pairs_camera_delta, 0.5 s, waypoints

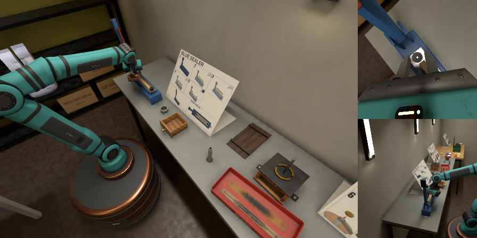R -281 -303 1141, 2 23 97, 99 -16 2, 36. Base. Camera 710, -9 -67 -74

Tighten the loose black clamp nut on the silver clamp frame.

position x=+2 y=-3 z=+2 rotation rx=-5.8 ry=-44.2 rz=-47.9 | base forward=+0 left=+0 turn_left=+0.0
